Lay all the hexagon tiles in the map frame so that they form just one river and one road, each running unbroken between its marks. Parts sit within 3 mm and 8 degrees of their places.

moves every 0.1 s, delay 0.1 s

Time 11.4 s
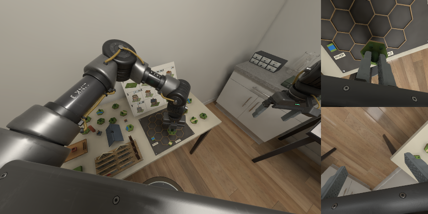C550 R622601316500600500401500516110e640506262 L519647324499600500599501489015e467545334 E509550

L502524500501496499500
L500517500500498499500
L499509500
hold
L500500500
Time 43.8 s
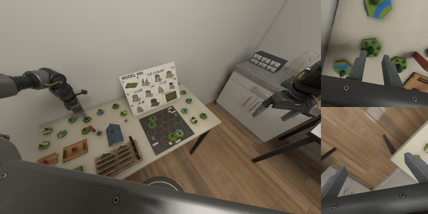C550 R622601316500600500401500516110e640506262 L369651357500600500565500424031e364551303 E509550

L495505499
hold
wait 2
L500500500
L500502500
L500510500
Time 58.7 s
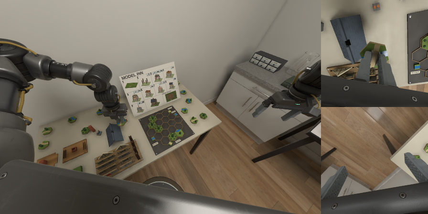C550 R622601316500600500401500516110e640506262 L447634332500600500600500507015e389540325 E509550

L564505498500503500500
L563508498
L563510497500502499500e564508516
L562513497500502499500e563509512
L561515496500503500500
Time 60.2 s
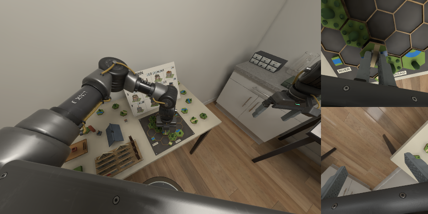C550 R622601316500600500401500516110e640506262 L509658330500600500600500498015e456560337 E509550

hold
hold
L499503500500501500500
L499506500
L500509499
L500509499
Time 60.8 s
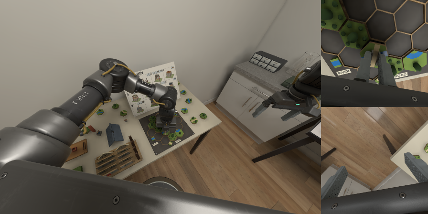C550 R622601316500600500401500516110e640506262 L509659330500600500600500497015e457561336 E509550

L500509500
L500507500
L500504500
hold
hold
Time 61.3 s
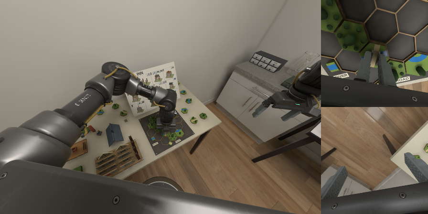C550 R622601316500600500401500516110e640506262 L510663330500600500600500497015e457564336 E509550

L500501500500500500510
L500501500500500500509
hold
hold
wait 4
L499492500
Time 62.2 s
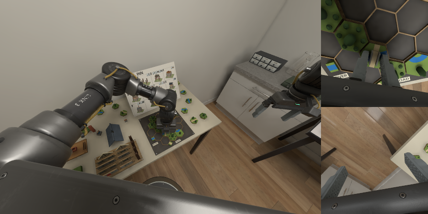C550 R622601316500600500401500516110e640506262 L510663329500600500600500497024e457564336 E509550

L498483500500499500500e498485502
L495474502500495500500e494478503
L489469503500489500506
L476468507500485500500
L463470512500483500500
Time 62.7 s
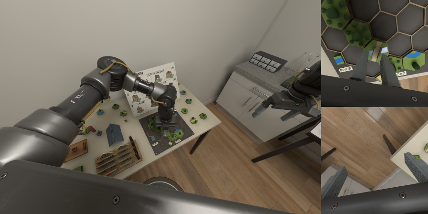C550 R622602316500600500401500516110e640507262 L508656330500600500600500504024e454558337 E509550

L453474516499483500500
L447478518499483500500
L444481521499482500500
L443484521500483500500
L443487522500483501500e446489491
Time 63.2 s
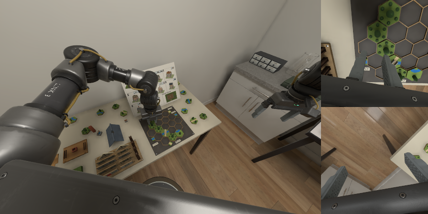C550 R622602316500600500401500516110e640507262 L486643338500600500595500532030e431550338 E509550

L442490522500483501500e447489488
L442493523500483500500e449492485
L442495524500483500500e451495484
L442499524500483500500e456499483
L442501524500482501500
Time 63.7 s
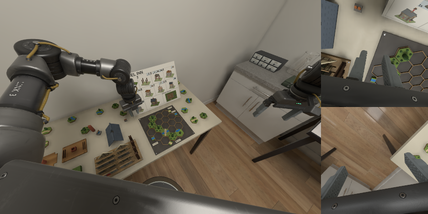C550 R622600316500600500401500516110e640506261 L458637349500600500582500557030e405544332 E509550

L443505525500482501500
L444506527500483500500
L445510530500483500500
L448513533500483500500
L454515537500483501500e498508500
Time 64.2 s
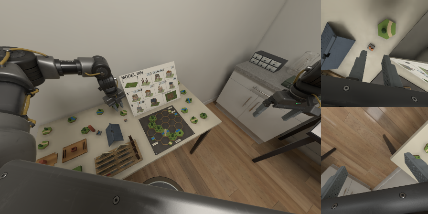C550 R622600316500600500401500516110e640506261 L431639361500600500562500579030e389546325 E509550

L461516541501483501500e509509507
L471516541501483501500
L479516538501483500500
L486515533501482500500
L490513528501483500500
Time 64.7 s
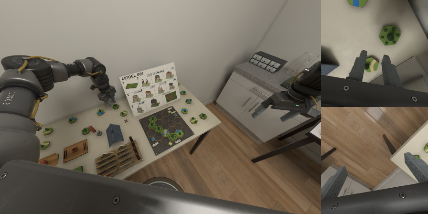C550 R622602316500600500401500516110e640507262 L413649379500600499537500593030e393554328 E509550

L495511520501486501500
L498509513500490501500
L500505506500494501500
hold
hold
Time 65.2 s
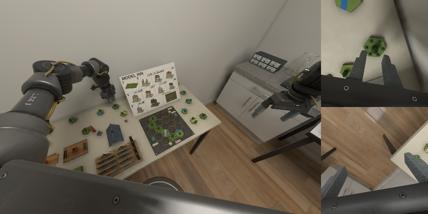C550 R622602316500600500401500516110e640507262 L410654388500600499517501599030e404560332 E509550

L500500500
hold
L501506500
L501515499
L501523499
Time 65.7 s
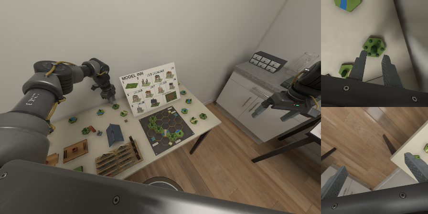C550 R622602316500600500401500516110e640507262 L410654389500600500516500599030e404561332 E509550

L500524500
L500520500500500499470
L501512500
hold
hold
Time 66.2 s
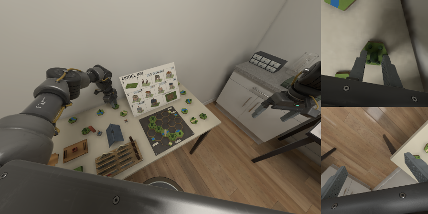C550 R622602316500600500401500516110e640507262 L410664388500600499516501599023e408567332 E509550

hold
hold
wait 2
L500492500
L500483499500501500500
L500473497500503500500
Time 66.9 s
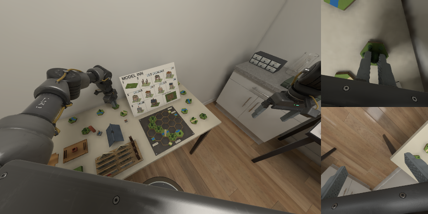C550 R622602316500600500401500516110e640507262 L410663388500600500516500599015e407567332 E509550

L501467491500505500500
L502462482500506500500
L504461471500506500500
L508465458500506500500
L514471449499506500500e461476477
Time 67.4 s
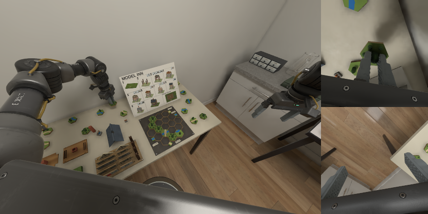C551 R622602316500600500401500516110e640507262 L411648382500600500523500597015e394555328 E509550

L523478447499507500500e471476481
L532482449499507500500e484478488
L542486457499506500500e499485498
L550488466498506500500e515485509
L557491477498506499500e530487518
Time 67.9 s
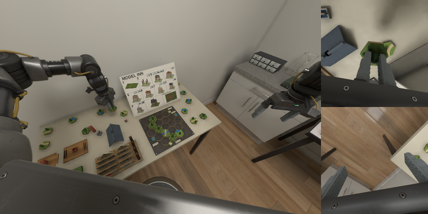C550 R622602316500600500401500516110e640507262 L423637359500600501534499594015e382545321 E509550

L562494486499506499500e541489523
L564497493499506500500
L563500497500506500500
L564502499500506500500
L563505500500506500500
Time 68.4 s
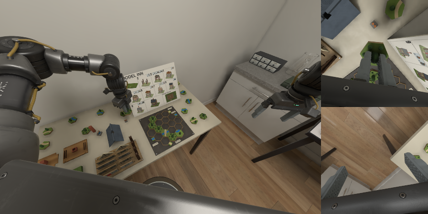C550 R622602316500600500401500516110e640507262 L452634353500600500543500590015e401541330 E509550

L563507500500507500500e557504516
L562510501500506499500e558505512
L562513502500506499500e560508509
L562515503500506499500e561513506
L558518504501507500500
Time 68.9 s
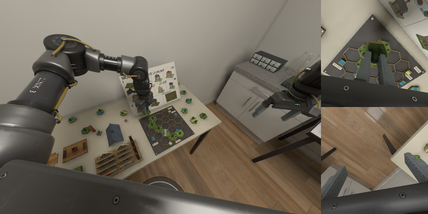C550 R622601316500600500401500516110e640506262 L482637353500600499552501586015e429543338 E509550

L555520505501506500500
L548523505501506500500
L539524506501506499500
L525527504501505499500
L513527503500504499500
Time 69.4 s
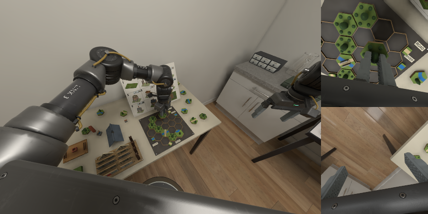C550 R622602316500600500401500516110e640507262 L506648355500600500560501580015e455552337 E509550

L505523502
L500517501
L499509500501500500500
hold
hold
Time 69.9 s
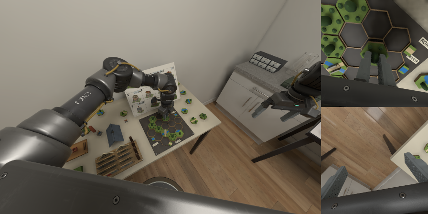C550 R622602316500600500401500516110e640507262 L510658356500600500563500577015e460560336 E509550

hold
hold
L500503501
L500506501
L501509500
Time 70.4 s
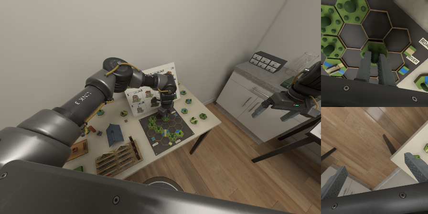C550 R622602316500600500401500516110e640507262 L510658356500600500563500577015e460560336 E509550

L500509500
L500509499
L499507500
L500504500
hold
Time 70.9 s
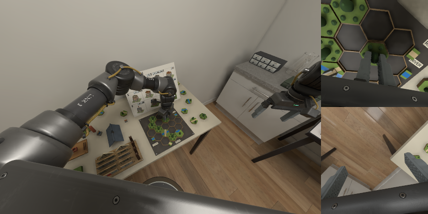C550 R622602316500600500401500516110e640507262 L510662356500600500563500577015e461563335 E509550

hold
L500500500500500500510
L500500500500500500509
hold
hold
hold
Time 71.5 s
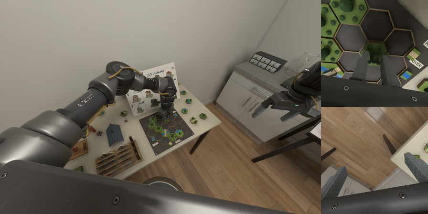C550 R622602316500600500401500516110e640507262 L510663356500600500563500577024e461563335 E509550

hold
L500493500
L499484500500499500500
L494475498500498500500
L486472495500496500503
L474472492500495500500
L462475490500494500500
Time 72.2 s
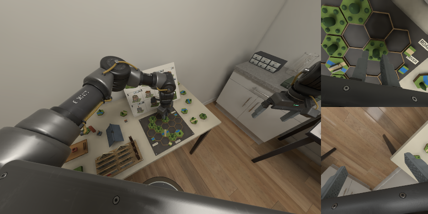C550 R622602316500600500401500516110e640507262 L508655355500600500561500579024e457558337 E509550

L451478491499494500500
L444480493499494500500
L441482497499495500500
L439485499500495501500
L440487503499494501500
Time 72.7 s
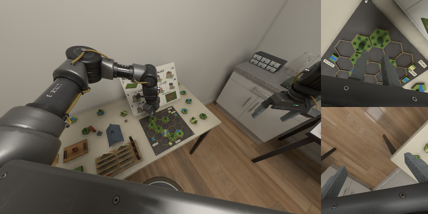C550 R622602316500600500401500516110e640507262 L486644352500600500553499585027e432550338 E509550

L439490506499494500500e446487489
L440492509499494500500e447489486
L439494510500494500500
L439497511500494501500
L440497513500494500500
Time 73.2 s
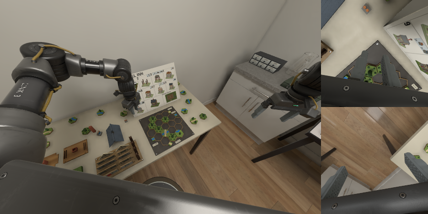C550 R622602316500600500401500516110e640507262 L457639355500600500545500589027e406546333 E509550

L440501513500494500500
L440504514500494500500e465500481
L440507515500494501500
L442508516500494501500
L442510516500494500500
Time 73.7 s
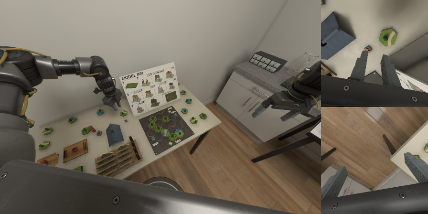C550 R622602316500600500401500516110e640507262 L428640362500600500536500593027e387546324 E509550

L442512517500494500500
L443515517500494500500
L448516517501495501500
L454516516501495501500e499508499
L459515514501494501500
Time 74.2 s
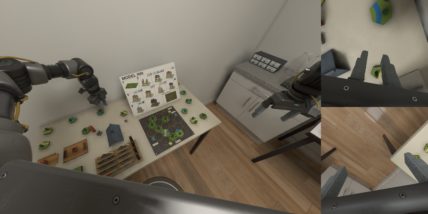C550 R622602316500600500401500516110e640507262 L401646370500600500527500596027e380550319 E509550

L467512513501494500500
L474511511500494500500
L482510507500495500500
L489508505
L495505502501498501500
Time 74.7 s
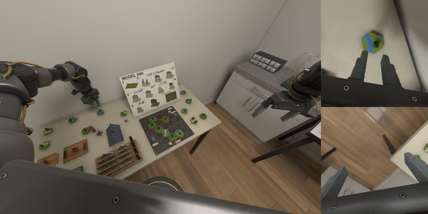C550 R622602316500600500401500516110e640507262 L385652375500600500518500598027e382555320 E509550

hold
hold
hold
hold
L500511500
